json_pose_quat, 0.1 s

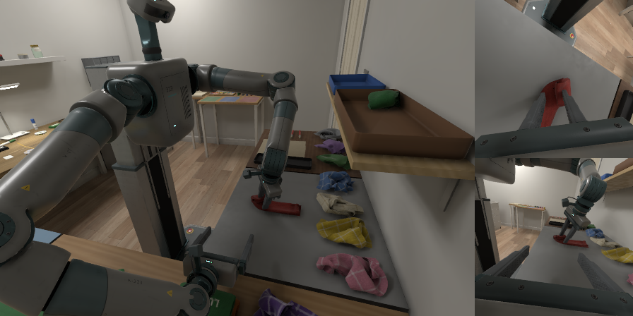R 401 -303 854, 0 97 -24, 100 0 -1, 125. L 457 -40 794, -20 34 -92, -48 78 40, 43. Camera 591 -768 1377, -27 85 -46, 96 28 -5
{"right": {"position": [0.401, -0.303, 0.854], "rotation": [0.438, -0.557, -0.555, -0.435], "gripper": 0.125}, "left": {"position": [0.457, -0.040, 0.794], "rotation": [0.053, 0.265, -0.942, -0.197], "gripper": 0.043}}

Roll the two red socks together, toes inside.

{"left": {"position": [0.460, -0.044, 0.795], "rotation": [0.030, 0.273, -0.956, -0.105], "gripper": 0.050}}
